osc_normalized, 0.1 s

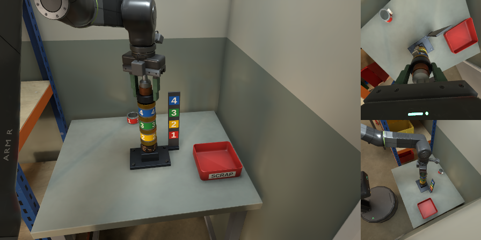R 663 -190 261, 0 0 -100, -41 -91 0, 55. Base. Camera 18 -216 605, 82 -10 -56, -11 -99 3

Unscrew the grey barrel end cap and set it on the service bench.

[0.000, 0.000, 0.000, 0.000, 0.000, 0.000, -0.20, 0.000, 0.000, 0.000]
